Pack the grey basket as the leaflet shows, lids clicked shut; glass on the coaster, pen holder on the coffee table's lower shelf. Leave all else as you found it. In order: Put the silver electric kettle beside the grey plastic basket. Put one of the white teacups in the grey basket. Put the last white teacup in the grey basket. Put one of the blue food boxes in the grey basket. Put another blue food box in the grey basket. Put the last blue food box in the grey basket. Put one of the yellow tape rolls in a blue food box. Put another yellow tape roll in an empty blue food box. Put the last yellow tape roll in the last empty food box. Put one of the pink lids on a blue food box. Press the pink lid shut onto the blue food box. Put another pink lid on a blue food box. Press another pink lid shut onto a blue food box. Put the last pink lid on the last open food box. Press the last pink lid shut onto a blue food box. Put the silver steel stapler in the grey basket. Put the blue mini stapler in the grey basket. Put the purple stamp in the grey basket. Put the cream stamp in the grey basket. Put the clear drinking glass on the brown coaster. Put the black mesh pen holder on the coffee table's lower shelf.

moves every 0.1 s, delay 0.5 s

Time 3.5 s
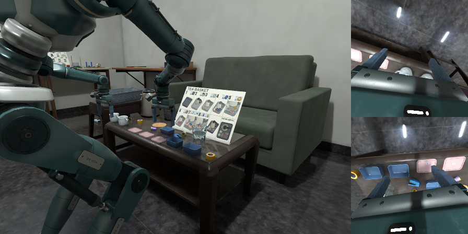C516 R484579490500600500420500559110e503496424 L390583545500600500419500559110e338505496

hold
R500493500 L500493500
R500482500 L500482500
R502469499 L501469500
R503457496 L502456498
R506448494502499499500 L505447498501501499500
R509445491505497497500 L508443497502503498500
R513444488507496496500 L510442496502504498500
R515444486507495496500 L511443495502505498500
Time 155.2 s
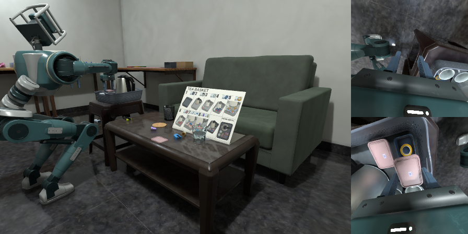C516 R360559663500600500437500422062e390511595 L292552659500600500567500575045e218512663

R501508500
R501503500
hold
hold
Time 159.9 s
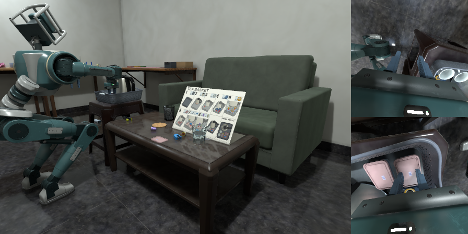C516 R368574656500600501437500422032e398519587 L292552659500600500567500575045e218512663

R500505499
R500503499
R500500499
R500498499
R500496499
R500495500
hold
R500499500
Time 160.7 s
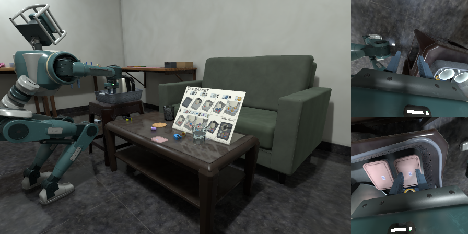C516 R368574656500600500437500422032e398519588 L292553659500600500567500575045e218512663

hold
hold
R501488500
R503476497
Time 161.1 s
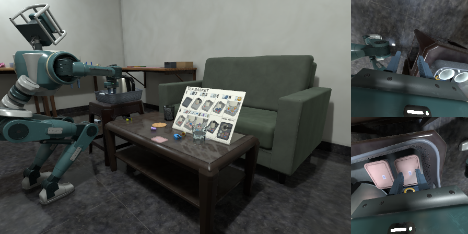C516 R368572656500600500437500422032e399518588 L292552659500600500567500575045e218512663

R508465489
R514461480500499500540
R524467468500497500540
R532479456500495500540
R537492450499492500540
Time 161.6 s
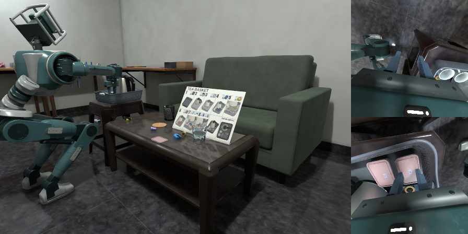C516 R369569656500600500437500422032e399517587 L292552659500600500567500575045e218512663

R537503449499490500540
R537511450499488500539
R537514450499486500500
R536517450499485500500
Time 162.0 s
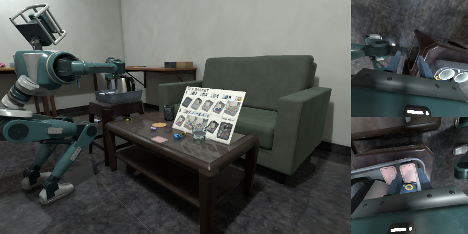C516 R377554645500600501440501420046e407510580 L292553659500600500567500575045e218512663

R536519451500485500500
R536520452500484500500
R535521452499483500500
R535521452499482500500
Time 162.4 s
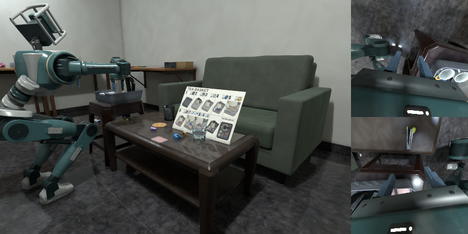C516 R393555623500600501453501412082e420511557 L292552659500600500567500575045e218512663

R536521452500482500500
R536521452500481500500
R535521452499481500500
R535520452500481499500
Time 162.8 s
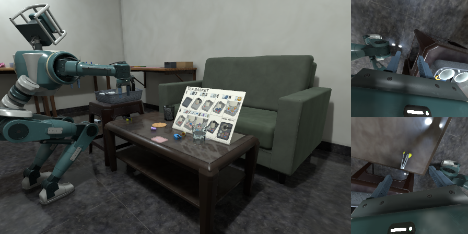C516 R409564601500600501476501403098e425514530 L292552659500600500567500575045e218512663

R536520452500481499500
R535521452500482500500
R535521452500482500500
R536520452500483499500
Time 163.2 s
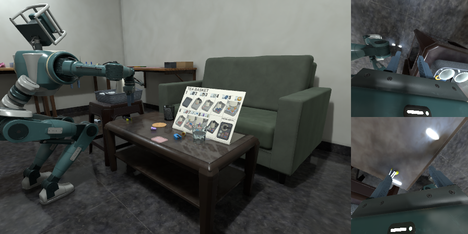C516 R425573579499600500504500400098e421514507 L292552659500600500567500575045e218512663

R536521452500483499500e491497486
R535521452500484500500e494499490
R535521452499485500500e497499495
R535520452500486499500e500500499
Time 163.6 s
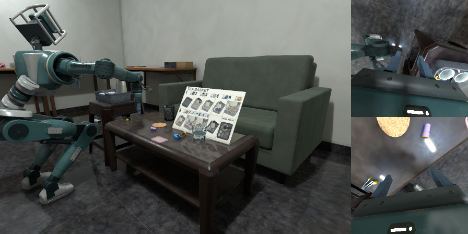C516 R440582558499600501531501405098e415511491 L292552659500600500567500575045e218512663

R535521453500487499500e503503503
R533519456500489499500e505505508
R528517461499491500500e508506510
R521512471499493500500e506507510
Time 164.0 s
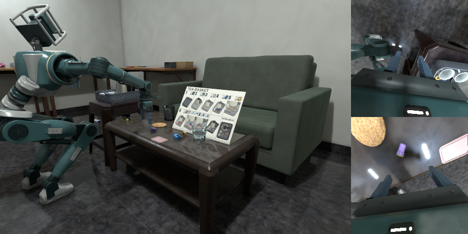C516 R456592536499600501553501415098e410509484 L292552659500600500567500575045e218513663

R514508482500496499500
R507504491500498499500
hold
R501500500
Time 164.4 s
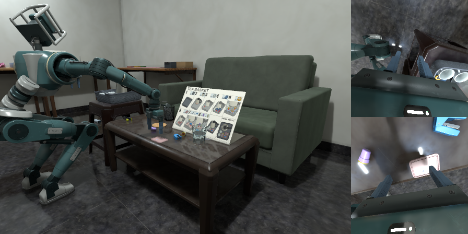C516 R471600516500600501568501426098e411510486 L292552659500600500567500575045e218512663

hold
hold
hold
R500502500
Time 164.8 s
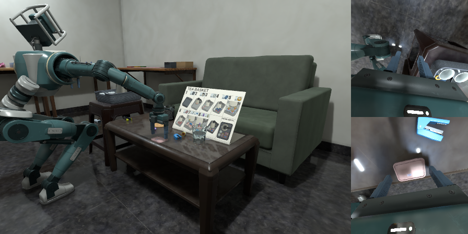C516 R476603509500600500572500430098e413512489 L292552659500600500567500575045e218513663

R499504500
R499506500
R500506500500501500500
R500505499
R500505499
R500504500
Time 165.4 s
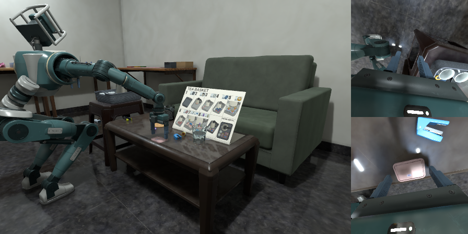C516 R476604509500600500572500430098e414512489 L292552659500600500567500575045e218513663

R500503500
R500503500
R500503500
R500503500
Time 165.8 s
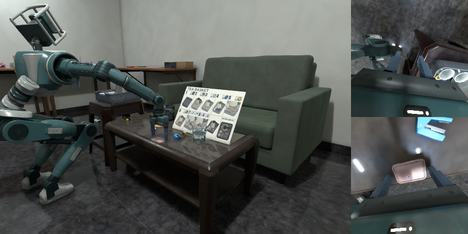C516 R476606509500600500571500430098e414513490 L292552659500600500567500575045e218513663

R500503500
hold
R500500500
hold
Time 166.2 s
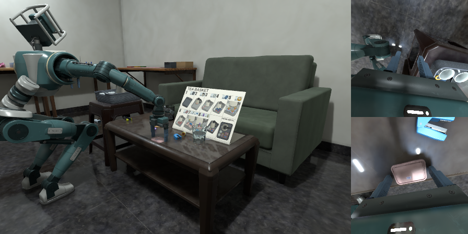C516 R476608509500600500571500430098e415514491 L292552659500600500567500575045e218513663

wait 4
R500501500500500500497
R500502500
R500502500500500500497
hold
R499502500500500500497
hold
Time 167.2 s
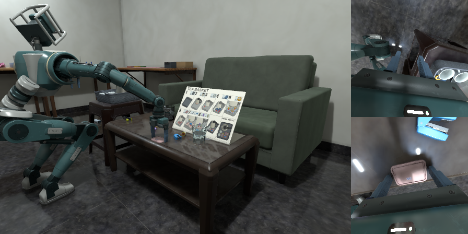C516 R476608509500600500571500430098e415514491 L292552659500600500567500575045e218513663

R500502500500500500497
hold
R500502500500500500497
hold
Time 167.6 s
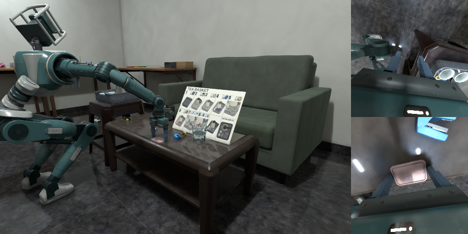C516 R476608509500600500571500430093e415514491 L292552659500600500567500575045e218513663

hold
R498492502
R495483506500499500500
R488476518500497500500
R479476530500495501500
R471476540500493500500
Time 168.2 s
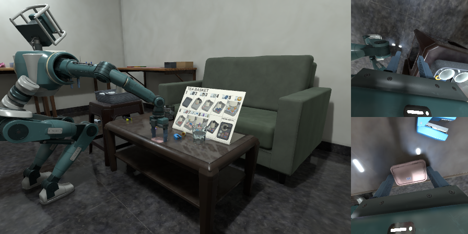C516 R476608509500600500571500429087e415514491 L292553659500600500567500575045e218513663

R467477545500491500500
R465479548500488501500
R465480548500487501500
R465481548500486500500
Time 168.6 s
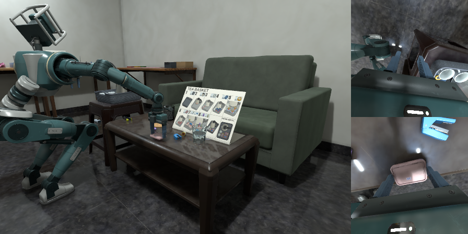C516 R473602513500600500572500431087e413511487 L292552659500600500567500575045e218513663

R464481548500485500500
R464482548501485501500
R465482549501484501500
R465482549500483501500
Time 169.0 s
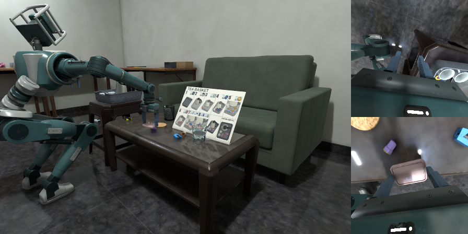C516 R460592532500600500581500442087e410508484 L292552659500600500567500575045e218513663

R464482548500483501500
R464482548500482501500e517508535
R465482548500482500500e516506542
R465481549500482500500e514508546
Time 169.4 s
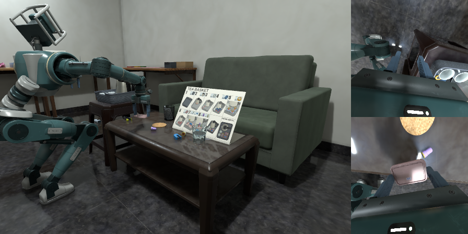C516 R444583553500600500592500462087e413510487 L292552659500600500567500575045e218513663

R465482548500482501500e511509550
R465483548500482501500e508506554
R465482549501482500500e505501554
R464482548501482500500
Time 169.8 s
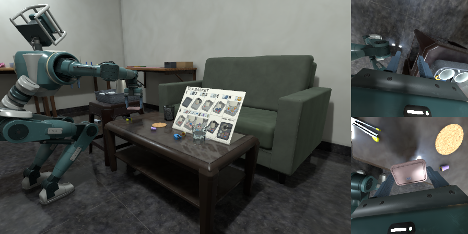C516 R428575575499600500599501487087e419514501 L292552659500600500567500575045e218513663

R465482548500483500500
R465482549500483500500
R465482549501484500500
R464483548501485500500
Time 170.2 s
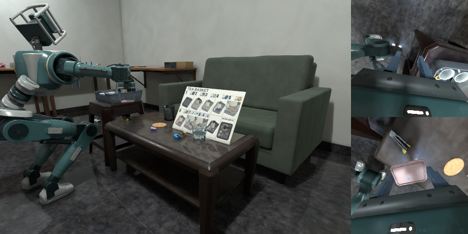C516 R413567596499600500599501515087e424517523 L292553659500600500567500575045e218512663

R464485548500485500500
R464487549500486500500
R464488550501487500500
R463491550501488500500
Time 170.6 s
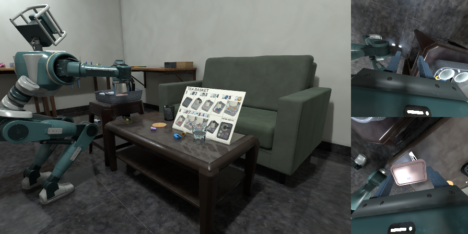C516 R397559618500600499591500541087e422516549 L292552659500600500567500575045e218513663

R464496549501490500500
R468506544501493500500
R474515537501495500500
R484520524
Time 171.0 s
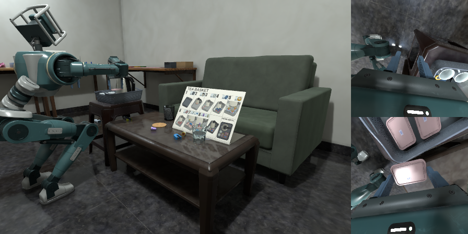C516 R381552640500600499579501561087e412512573 L292552659500600500567500575045e218513663

R493520511
R499513503
R500504501
hold
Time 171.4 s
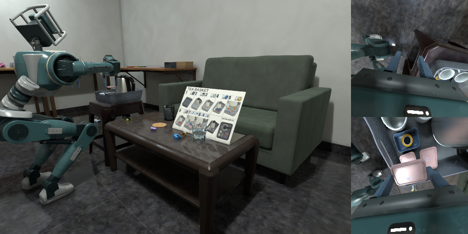C516 R365550661500600499569501572087e393509592 L292552659500600500567500575045e218513663

hold
R495505505
R489510511500499500500
R487514512
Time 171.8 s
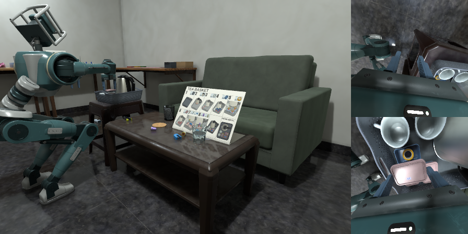C516 R360558667499600500568501574087e386511597 L292552659500600500567500575045e218513663

R489516511
R494517507
R498515502
R500509500
